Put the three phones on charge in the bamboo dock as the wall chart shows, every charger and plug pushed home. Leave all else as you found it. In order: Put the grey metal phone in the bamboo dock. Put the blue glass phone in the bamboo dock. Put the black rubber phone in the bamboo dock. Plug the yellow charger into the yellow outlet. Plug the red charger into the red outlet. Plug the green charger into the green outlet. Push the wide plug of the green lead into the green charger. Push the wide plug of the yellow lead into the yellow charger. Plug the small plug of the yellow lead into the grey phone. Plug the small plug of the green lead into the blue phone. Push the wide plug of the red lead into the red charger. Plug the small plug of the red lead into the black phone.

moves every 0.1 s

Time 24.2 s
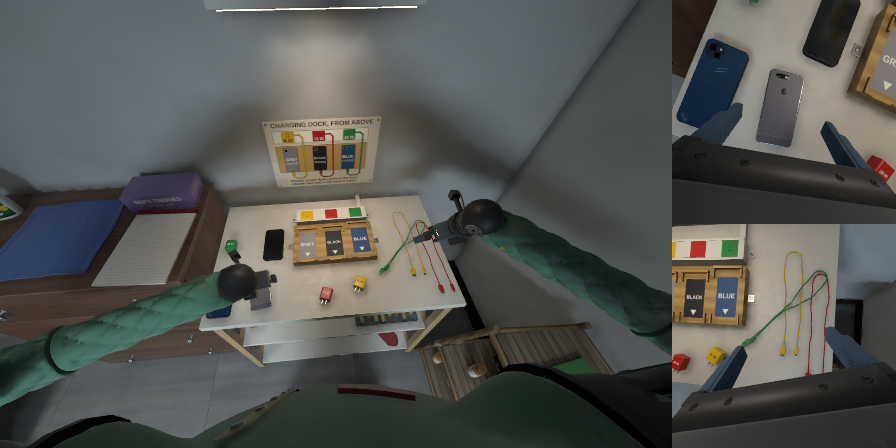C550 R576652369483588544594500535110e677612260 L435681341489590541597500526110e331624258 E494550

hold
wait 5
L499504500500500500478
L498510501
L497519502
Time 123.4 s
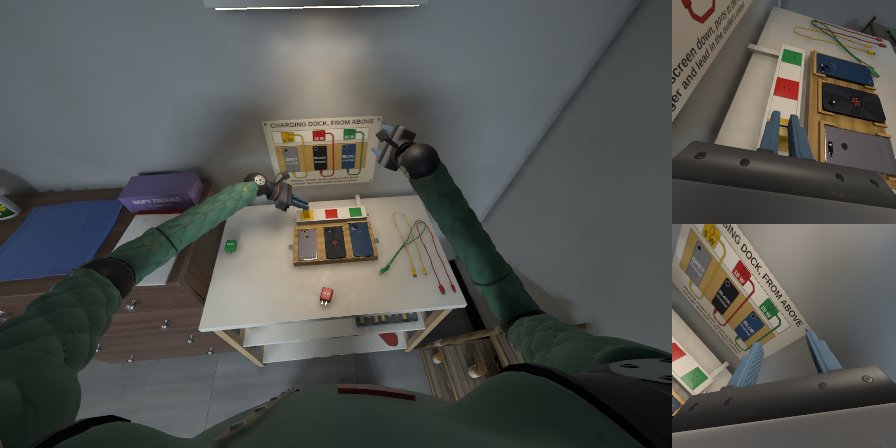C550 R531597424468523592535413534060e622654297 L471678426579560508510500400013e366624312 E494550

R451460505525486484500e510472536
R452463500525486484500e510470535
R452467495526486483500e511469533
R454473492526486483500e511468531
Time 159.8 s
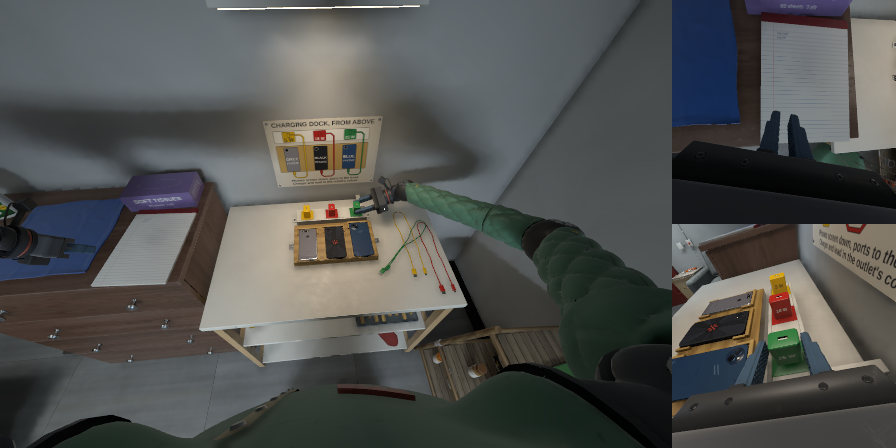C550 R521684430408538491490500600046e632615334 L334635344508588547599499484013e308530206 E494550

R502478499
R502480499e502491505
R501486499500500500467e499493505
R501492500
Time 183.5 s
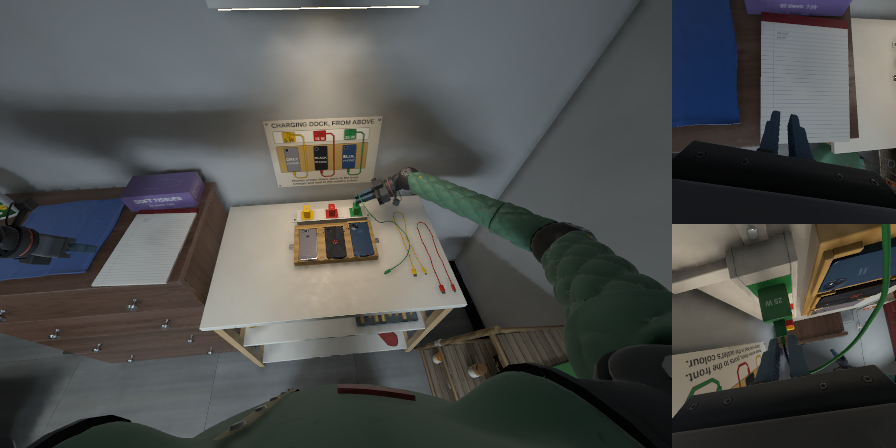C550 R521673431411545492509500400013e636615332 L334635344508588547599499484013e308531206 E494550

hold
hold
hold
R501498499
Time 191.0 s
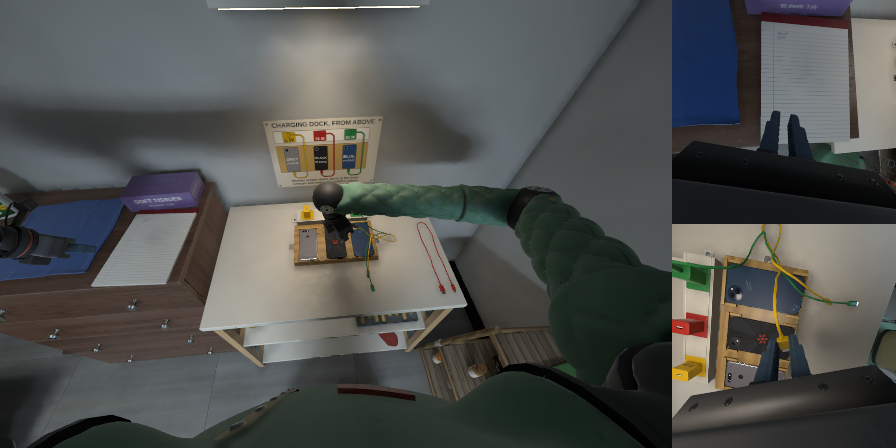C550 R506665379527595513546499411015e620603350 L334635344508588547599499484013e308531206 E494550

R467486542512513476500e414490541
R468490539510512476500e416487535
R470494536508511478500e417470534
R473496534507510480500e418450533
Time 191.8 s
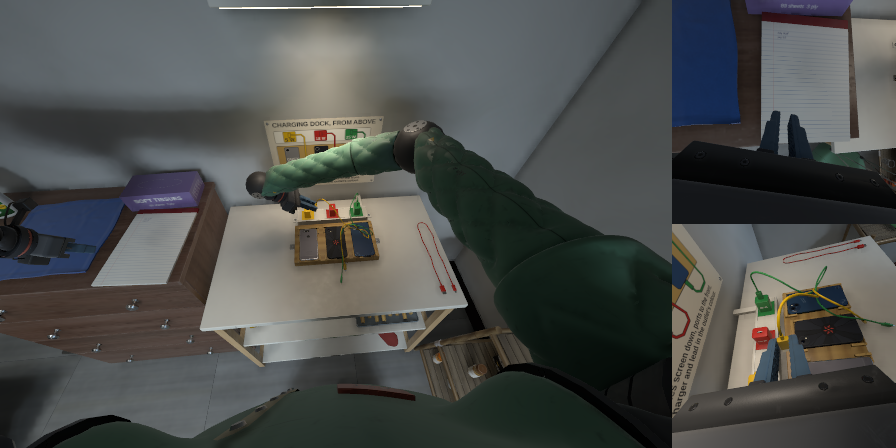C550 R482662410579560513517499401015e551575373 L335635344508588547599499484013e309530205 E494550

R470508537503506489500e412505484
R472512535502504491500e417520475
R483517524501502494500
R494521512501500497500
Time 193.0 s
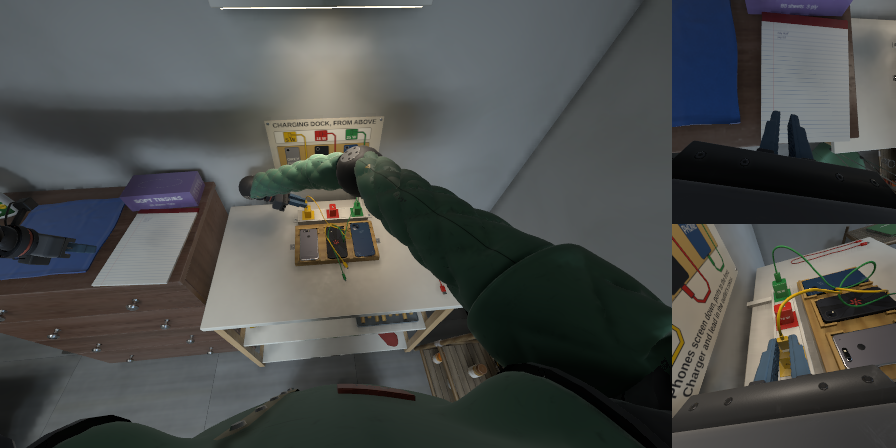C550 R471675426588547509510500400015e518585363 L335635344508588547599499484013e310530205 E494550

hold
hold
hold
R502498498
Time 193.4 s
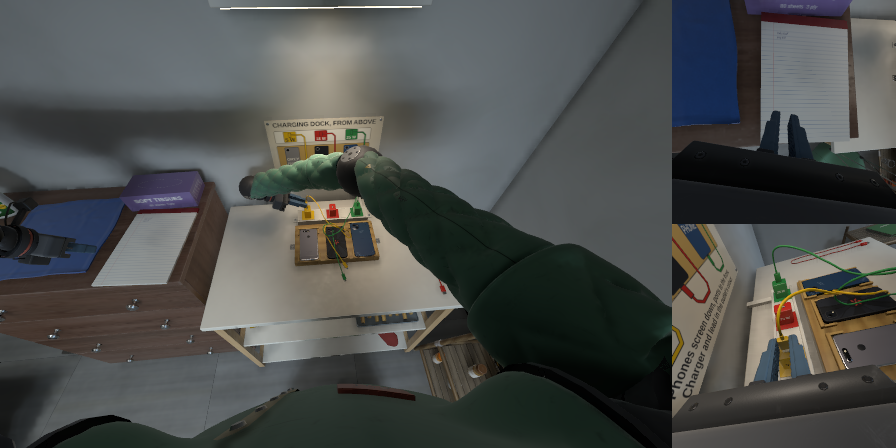C550 R471675426588547509510500400015e518585363 L335635344508588547599499484013e309530205 E494550

hold
hold
hold
hold
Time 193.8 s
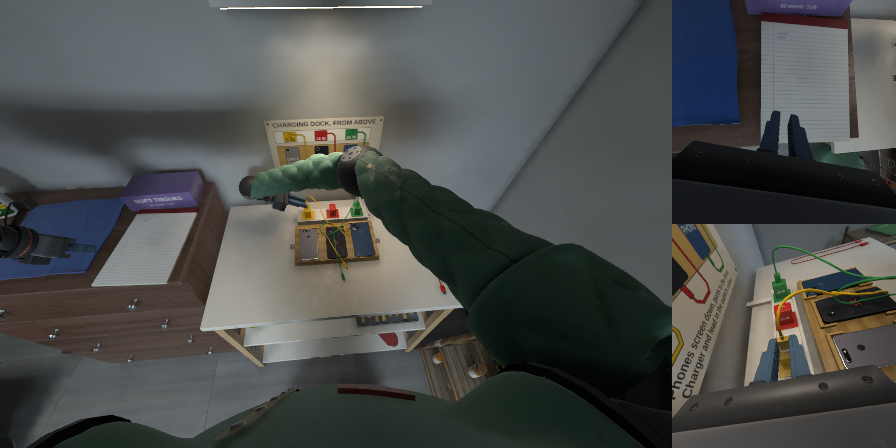C550 R471674426588547509510500400015e518585363 L335635344508588547599499484013e309530205 E494550

hold
hold
hold
hold
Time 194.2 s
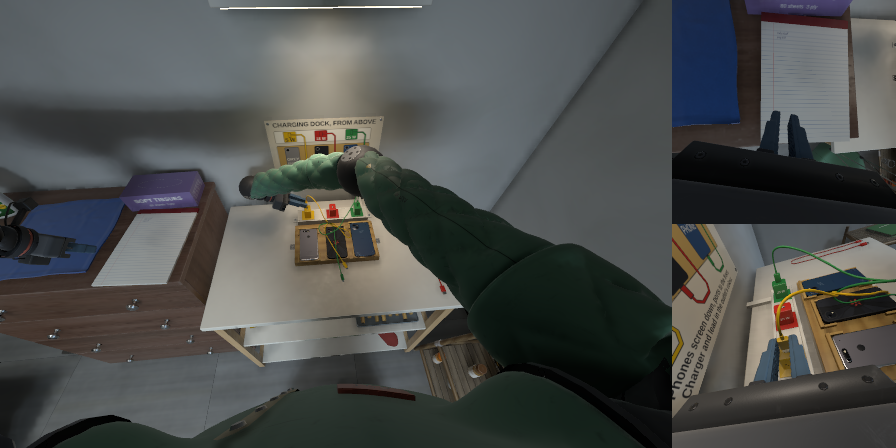C550 R471674426588547509510500400015e518585363 L335635344508588547599499484013e309530205 E494550

hold
hold
hold
hold
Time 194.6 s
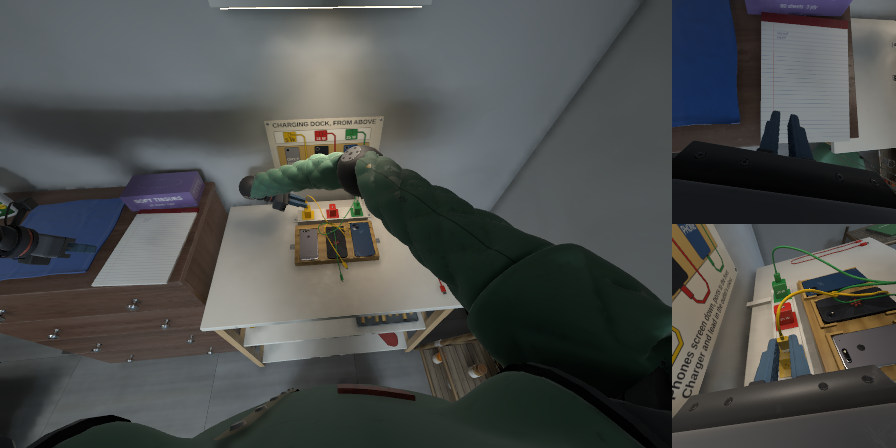C550 R471674426588547509510500400015e518585363 L335635344508588547599499484013e309530205 E494550

hold
hold
hold
hold
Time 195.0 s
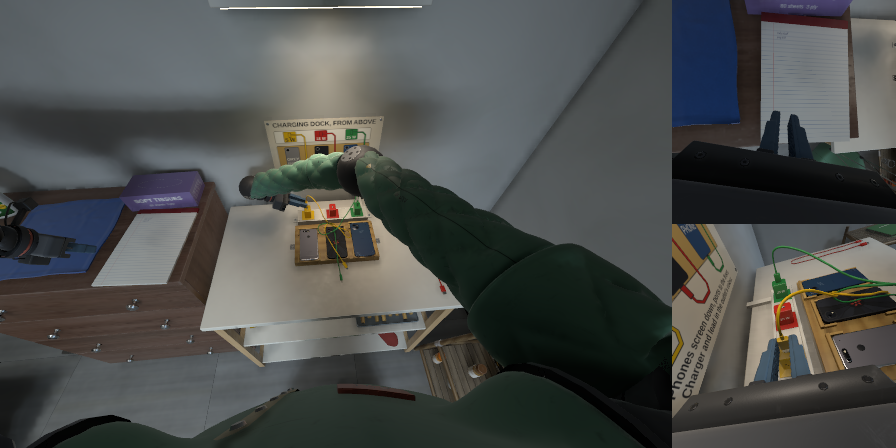C550 R471674426588547509510500400015e518585363 L335635344508588547599499484013e309530205 E494550

hold
hold
hold
hold
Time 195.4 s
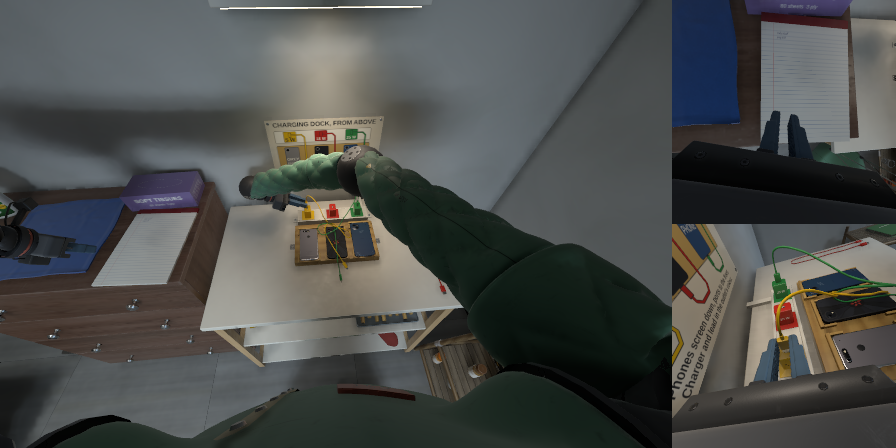C550 R471674426588547509510500400015e518585363 L335635344508588547599499484013e309530205 E494550

hold
hold
hold
hold
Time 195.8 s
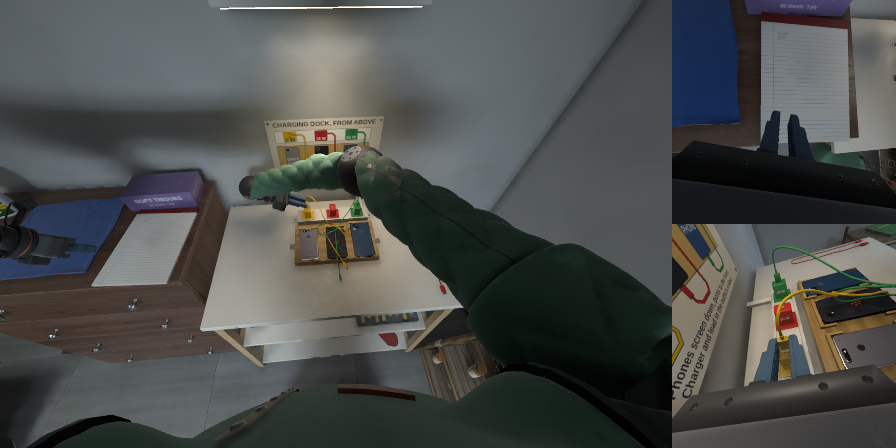C550 R471674426588547509510500400015e518585363 L335635344508588547599499484013e309530205 E494550

hold
hold
hold
hold
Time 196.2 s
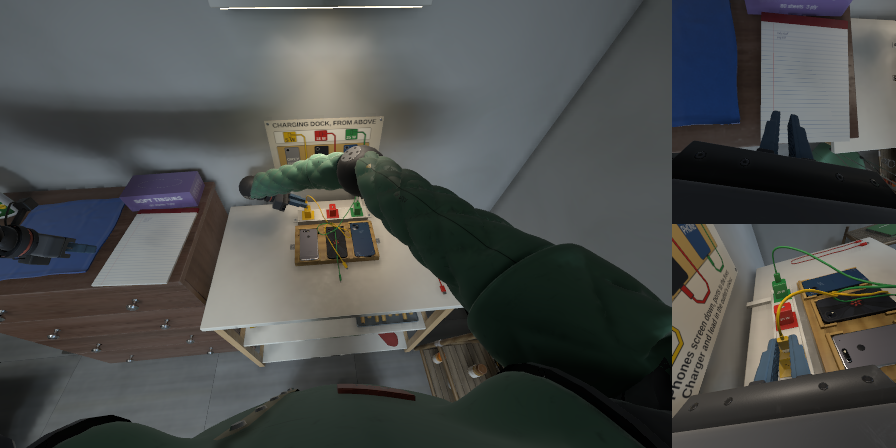C550 R471674426588547509510500400015e518585363 L335635344508588547599499484013e309530205 E494550

hold
hold
hold
R502500498
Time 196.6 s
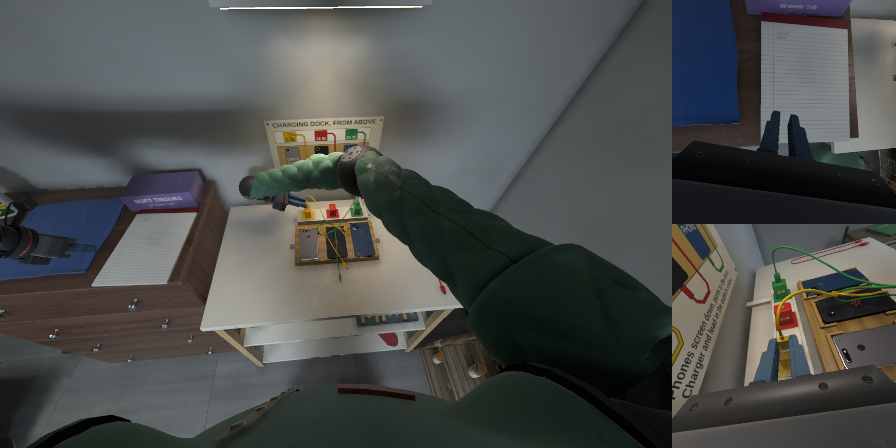C550 R471675426588547509510500400015e518585363 L335635344508588547599499484013e309530205 E494550

R502501498500501500500
R502502498
R501501499
R501501499
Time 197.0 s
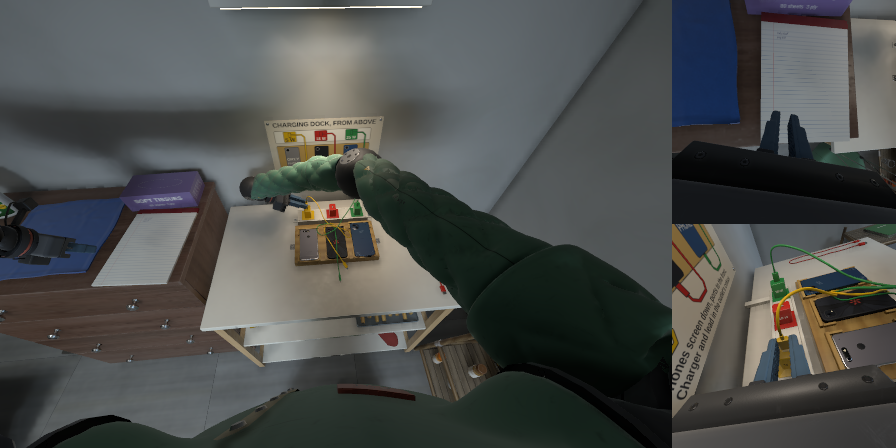C550 R472676426588546508509500400015e517586363 L335635344508588547599499484013e309530205 E494550

R501502499
R501503499
R501503499
hold
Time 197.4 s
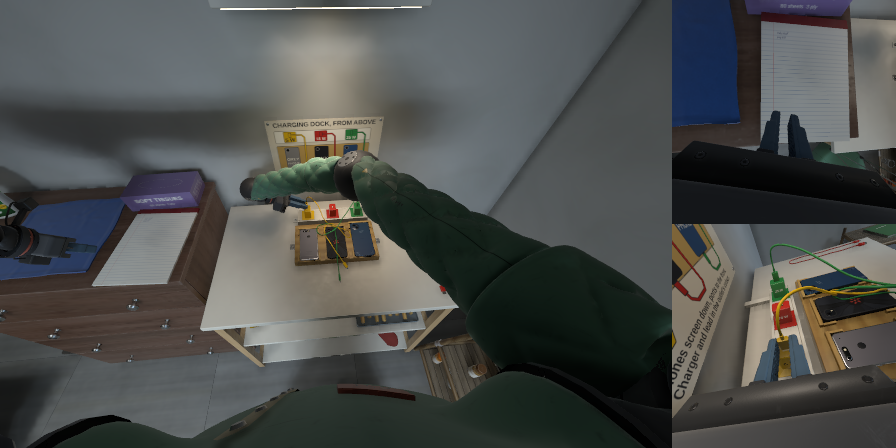C550 R472676426588546508509500400015e516587362 L335635344508588547599499484013e309531206 E494550

hold
R501504499
R501505499
R502507499500499502500
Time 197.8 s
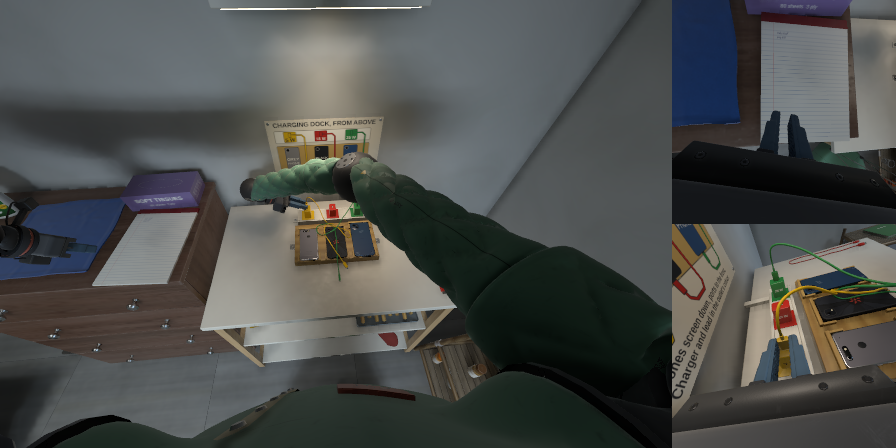C550 R471677426589545508508500400015e515588362 L335635344508588547599499484013e309531206 E494550

R502508499
R502508499
R501508499
hold
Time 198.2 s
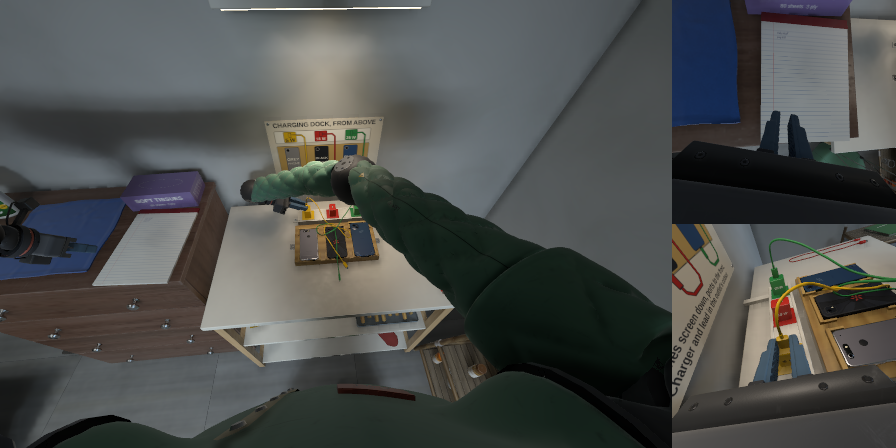C550 R471679427589546508509500400016e514589361 L335635344508588547599499484013e309531207 E494550

hold
hold
R503502499
R503500499500500502519
R502499499
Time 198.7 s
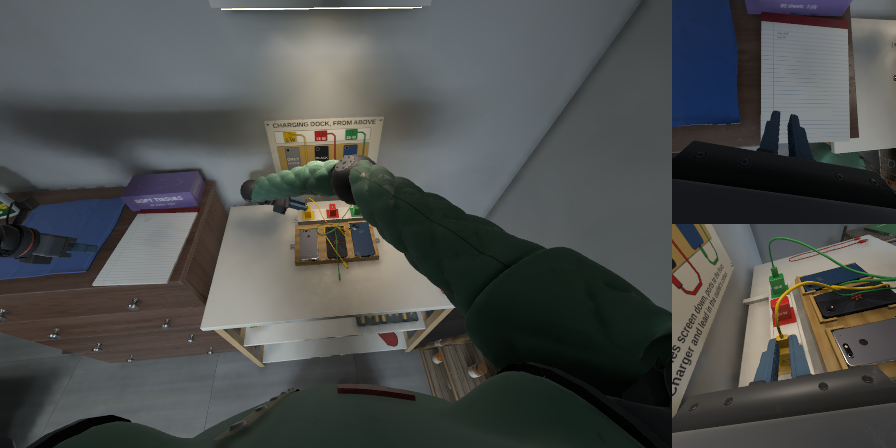C550 R471679426588546507509500400017e515589361 L335635344508588547599499484013e309531206 E494550

R502499499
hold
hold
hold
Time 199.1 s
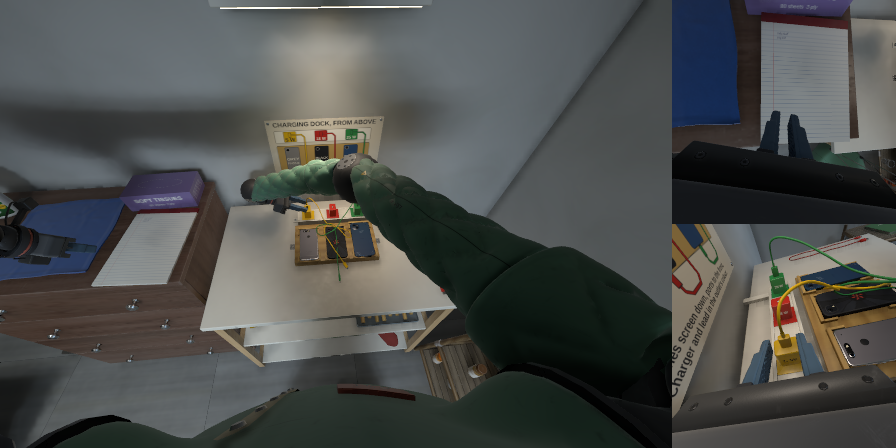C550 R472679426588547508509500400034e516588361 L335635344508588547599499484013e310530205 E494550

hold
hold
R497496497
R492493497
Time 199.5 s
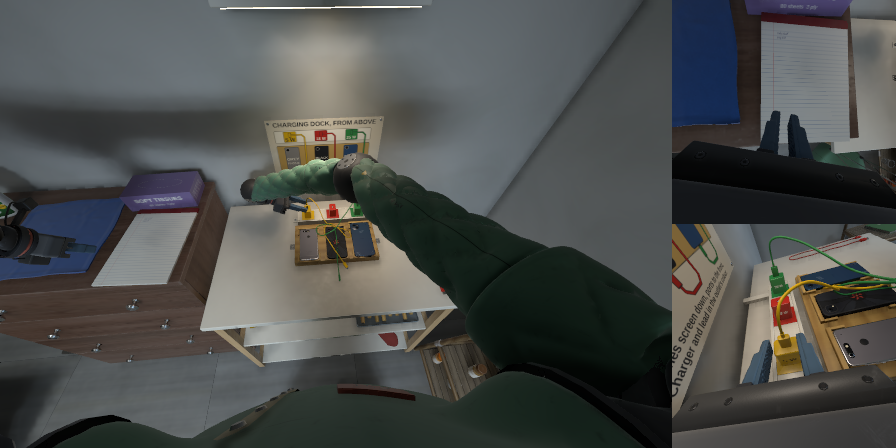C550 R471678426588547508509500400034e515588361 L335635344508588547599499484013e309530205 E494550

R484487496
R478482495500498501500
R478479493499494504500
R484477490498490506500
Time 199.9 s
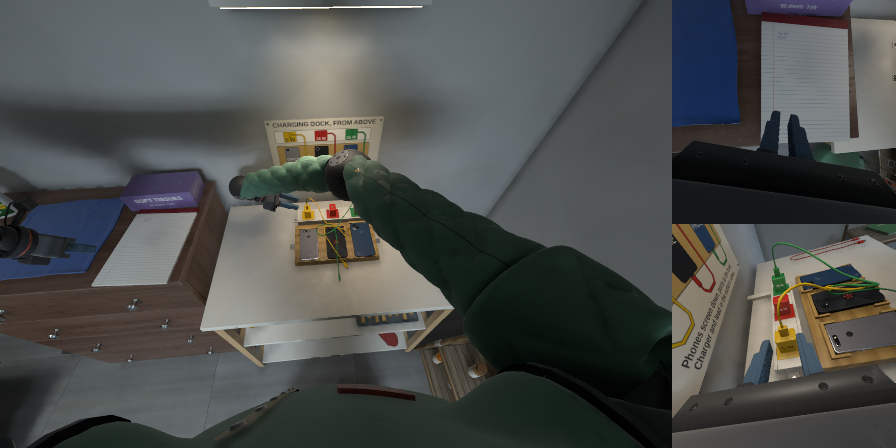C550 R463673424587548510511499401034e512584361 L335635344508588547599499484013e310530205 E494550

R494476487498485509500
R498476484497480512500
R503476481494477514500
R503477477492475515500
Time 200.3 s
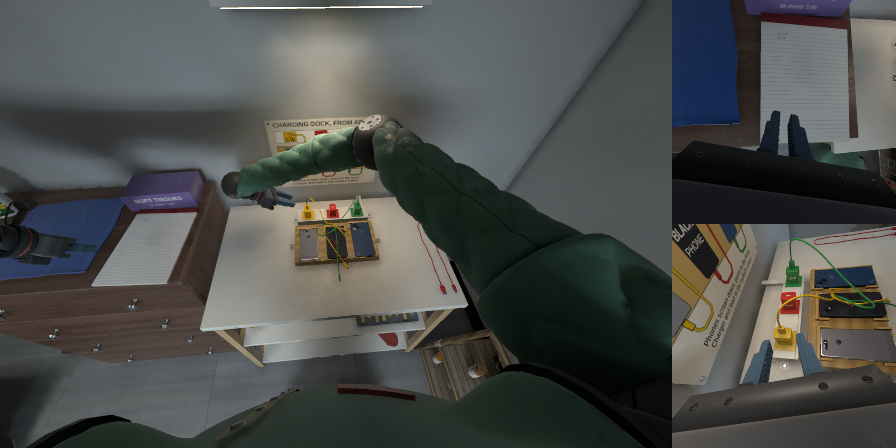C550 R460664419574561528536499407034e530568370 L336635344508588547599499484013e310530205 E494550

R502478475491474515500
R502479472490473515500
R502482471489474513500
R503485469487473512497
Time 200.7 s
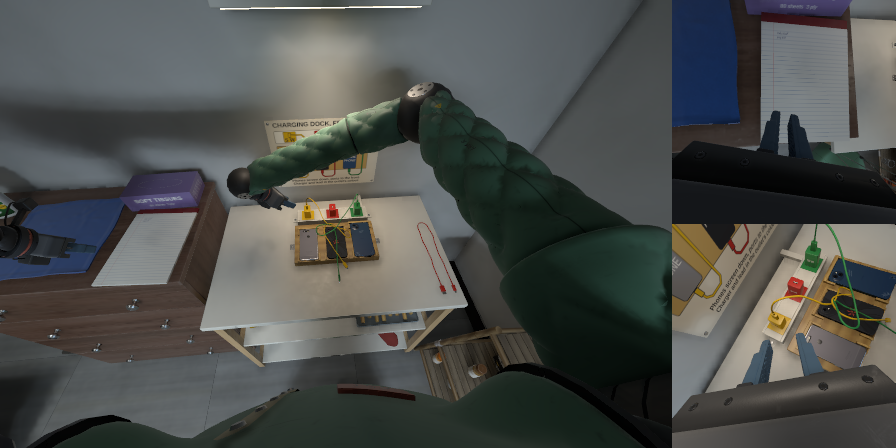C550 R460654406542580543572499431034e552556376 L335635344508588547599499484013e309530205 E494550

R503488469486473510500
R504491468485474509500
R503493467484474507500e534499499
R503495467483473506500e529500498
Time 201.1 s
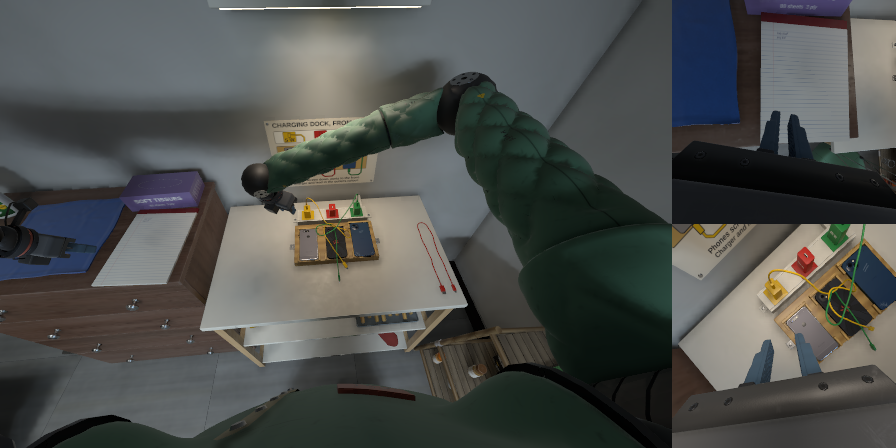C550 R460651393515593535593499464031e570552376 L335635344508588547599499484013e309530205 E494550

R503497467483473505500e523503498 Le498508505
R503500468484474503500e519506498
R505502471486473501500e514508498
R506501475489471501500e511503499
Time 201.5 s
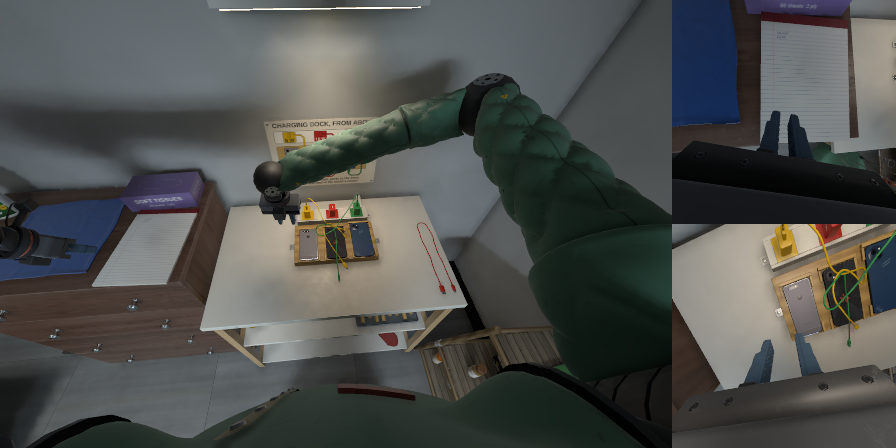C550 R461651380501599516600499504031e580553375 L335635344508588547599499484013e309531206 E494550

R509504481493470500500 Le499508507
R511505485496469500500
R512502489498468500500
R513507489499468500500
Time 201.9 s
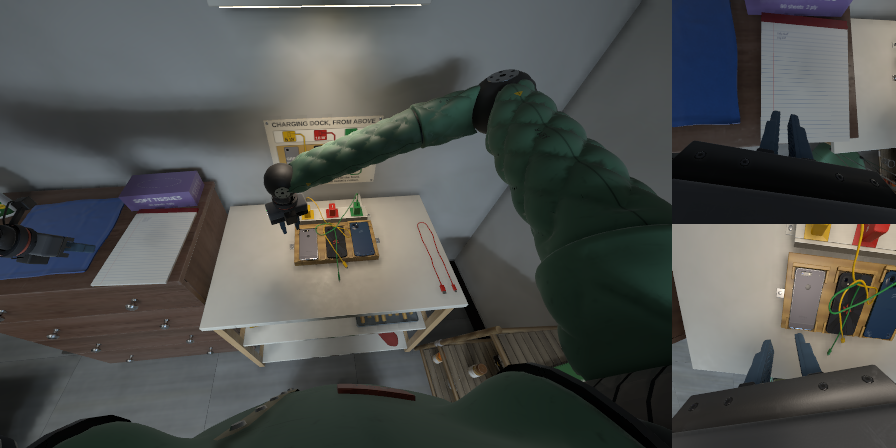C550 R465652373495600508588500547031e586551374 L335634344508588547599499484013e309530206 E494550

R513505490500468500500
R513505491500469500500e505497499
R513504492500469500500
R513504492500468500500
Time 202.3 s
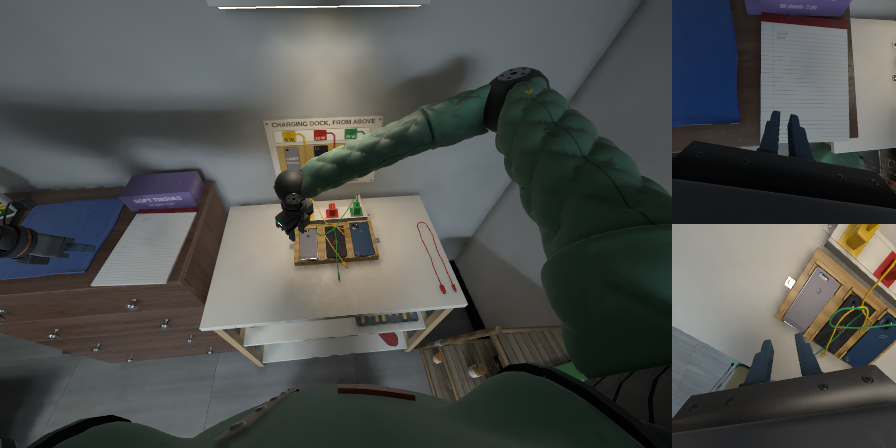C550 R470654370492600505557500582031e590549373 L335634344508588547599499484013e309530206 E494550

R514505492500468500500
R514504492500469500500e504497499
R514505492500469500500e505497499
R513504493500469500500e504498499 Le498509505
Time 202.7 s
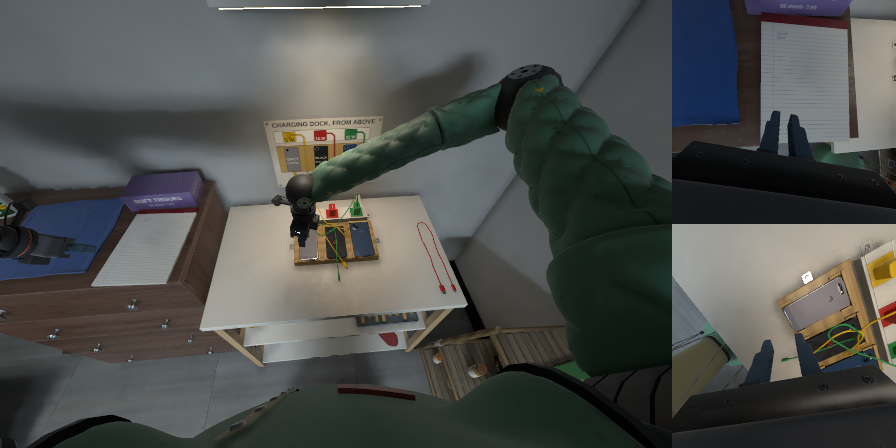C550 R475658367491600501513500599031e595549372 L335635344508588547599499484013e309530206 E494550

R513505493500469500500e503498500
R514506493500469500500e503498499
R514505494500468500500
R515505494500468500500
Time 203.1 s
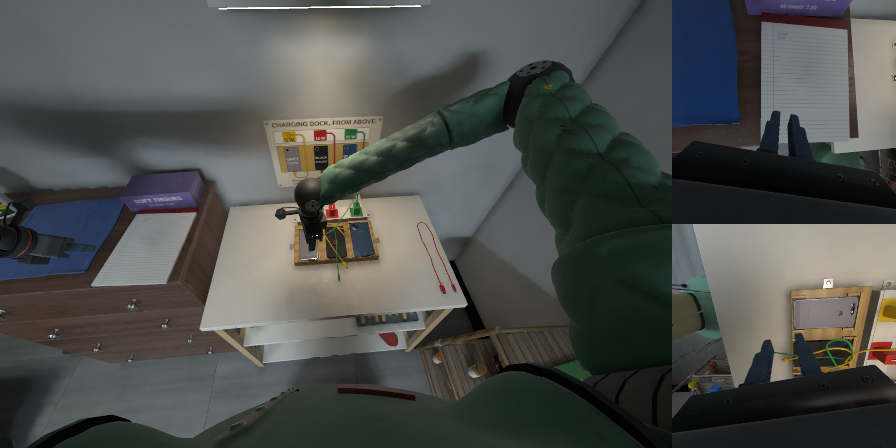C550 R481660365491600497467500594031e598547372 L335635344508588547599499484013e309530205 E494550

R515507494500468500500
R513506495500469500500e500500500
R513507495500468500500e497497501
R513507496500469500500
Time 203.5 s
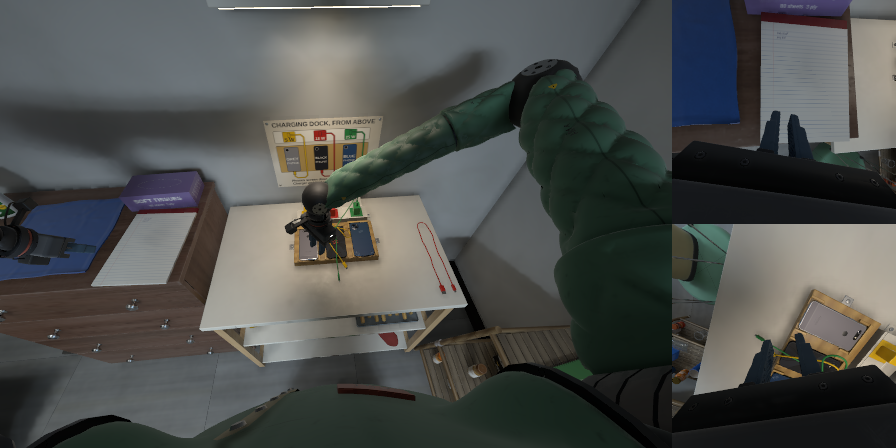C550 R486664363494600494427500569031e599545371 L334635344508588547599499484013e308531205 E494550

R513507496500469500500
R514508496500468500500
R513508497500468500500
R512509498500469500500e494499502
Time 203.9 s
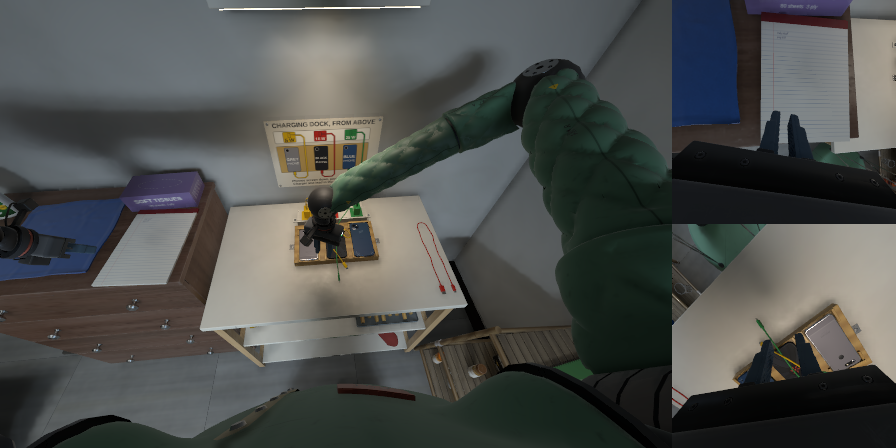C550 R491667361497600491404500529031e600546371 L335635344508588547599499484013e308531206 E494550

R512510498500469500500e493500502
R512509498501469500500e492499501 Le498505505
R512512498500468500500e493505502
R512512499500468500500e502518499 Le498502508
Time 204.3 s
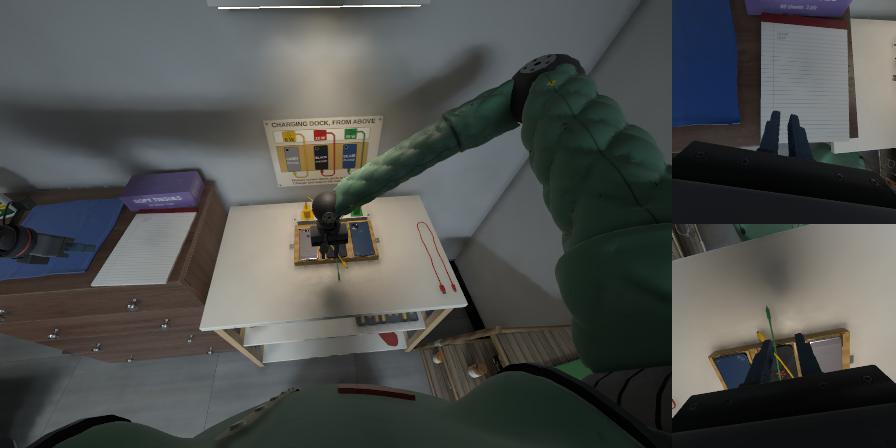C550 R496672361501600491402499482031e599544371 L334634344508588547599499484013e309530206 E494550

R514519499500473500500e507526498
R514518501501479500500e502518499
R510512501501487500500
R504504500
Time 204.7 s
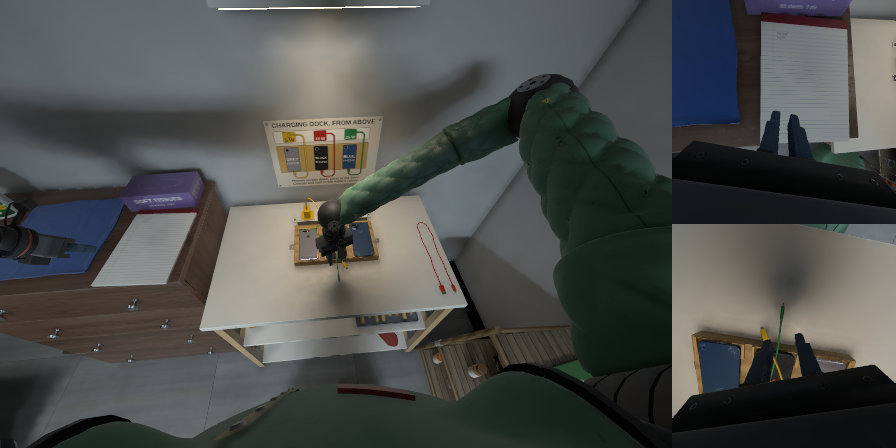C550 R501679361504600492412500453031e602551370 L334635344508588547599499484013e308530206 E494550

R501500499500499500500
hold
hold
hold
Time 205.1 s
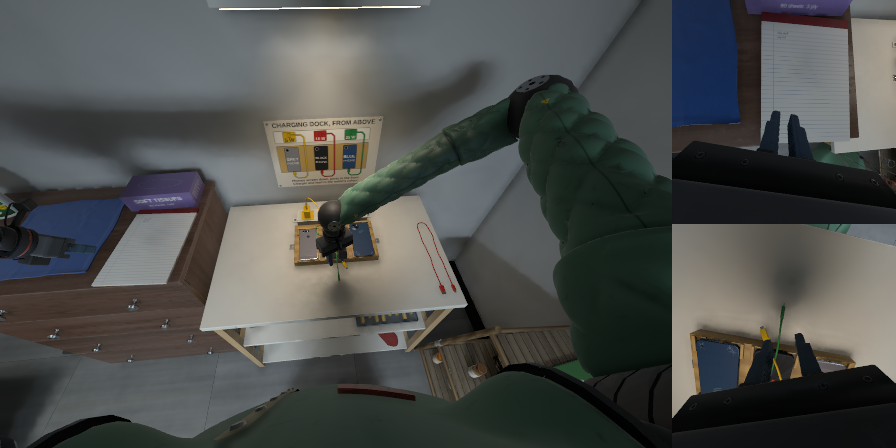C550 R501680361504600492413499451031e602552370 L334635344508588547599499484013e308530206 E494550

hold
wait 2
R500499500
hold
hold
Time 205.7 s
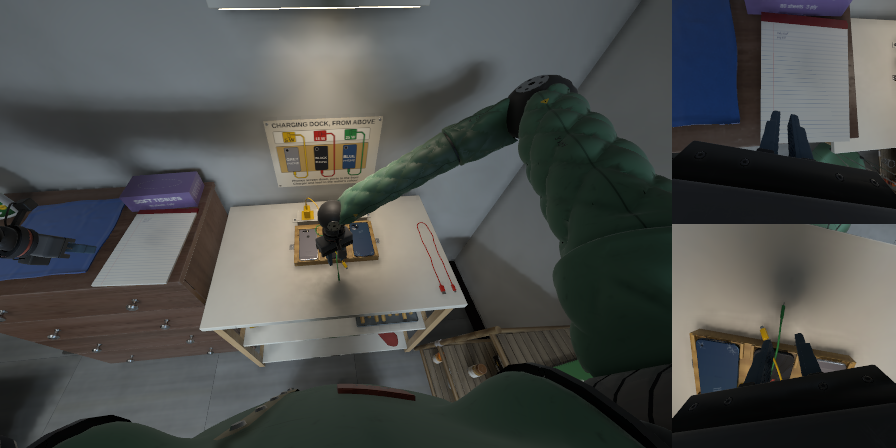C550 R501680362504600492413499451031e602552370 L334635344508588547599499484013e308530206 E494550

hold
R504502501
R507507503501500500497
R513513507501499500500e512522495
R517518511502498501500e518529492
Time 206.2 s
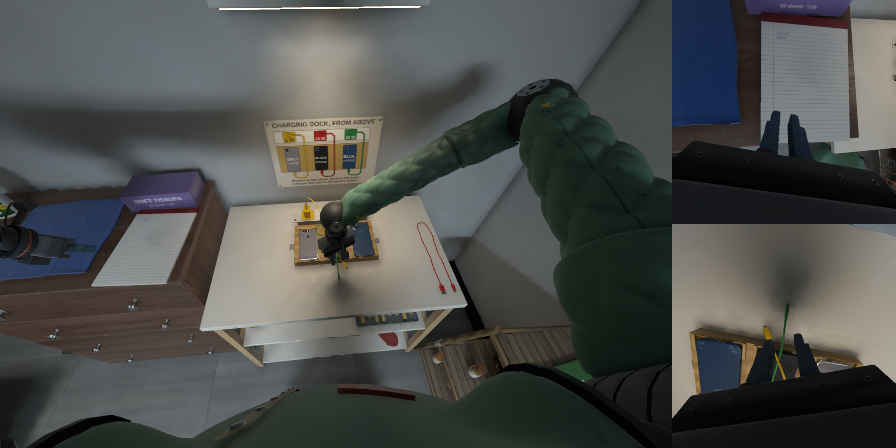C550 R503683364504600493413500451028e605555369 L335635344508588547599499484013e309530206 E494550

R518519512e514523493
R515517511502499501500e506515496
R510512507e500508499
R507507504
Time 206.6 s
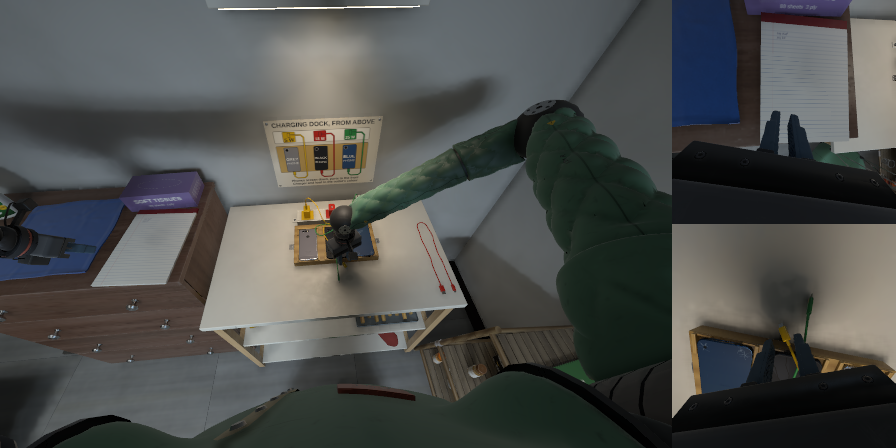C550 R509690368503600495414500449027e610561367 L334635344508588547599499484013e308530206 E494550

R504504502
hold
hold
hold
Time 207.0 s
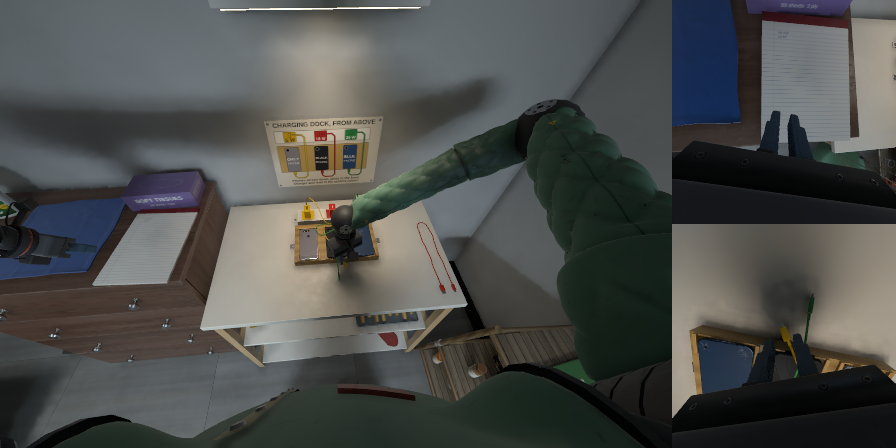C550 R509690369503600495414500449026e611561368 L335635345508588547599499484013e309531207 E494550

hold
hold
hold
R503500500
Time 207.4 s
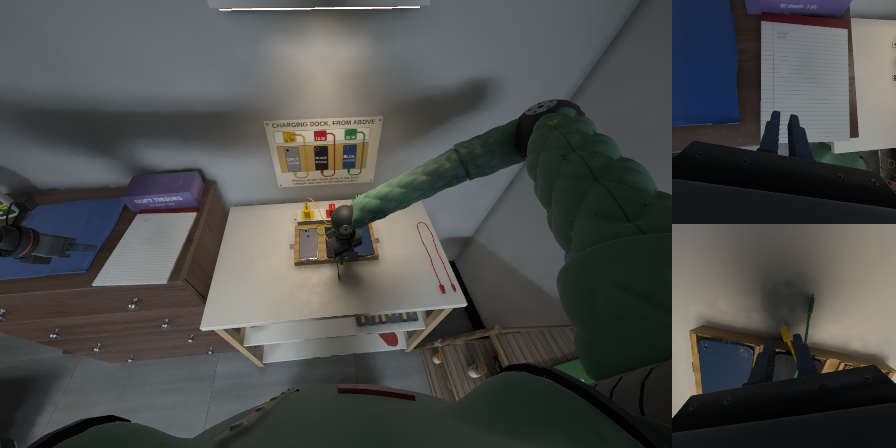C550 R509690369503600495414500449026e611561367 L335635345508588547599499484013e308531207 E494550

R502495499
R501491496
R501489494
R502490493
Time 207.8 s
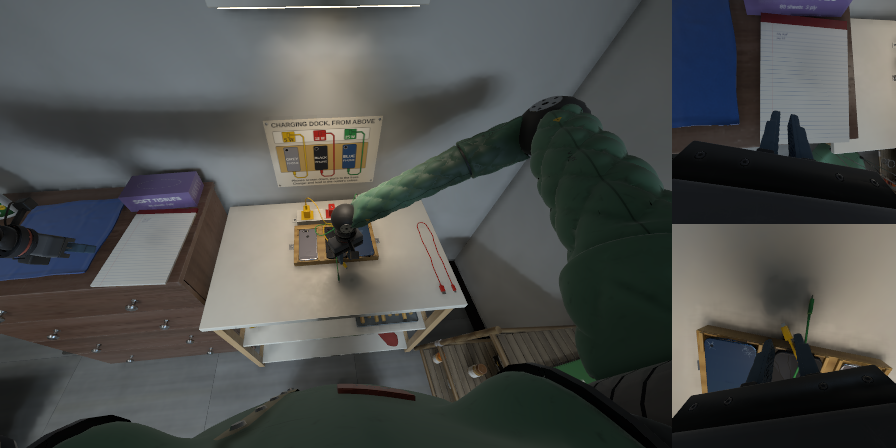C550 R509687367503600495414500449028e611560366 L334634344508588547599499484013e308530205 E494550

R502492493
hold
hold
hold
